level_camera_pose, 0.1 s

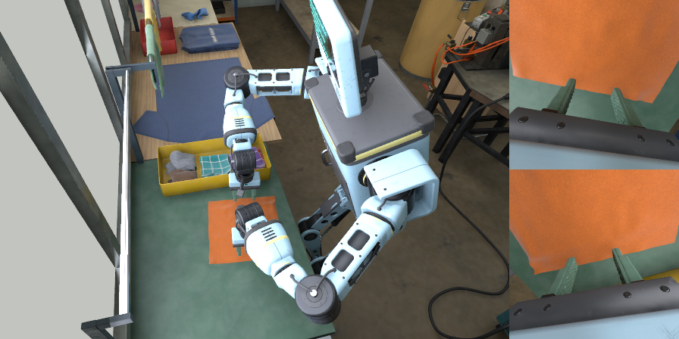R -23 1050 789, -1 100 0, -100 -1 -9, 58. L -1 1050 562, 0 100 0, 99 0 11, 59. Base. Camera 1086, 1 75 66, 100 -2 0
R494763447499600500400499491058 L500763390500600500599500511059 B500500500

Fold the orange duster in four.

R499760448499600500400499491051 L505760391500600500599500511051
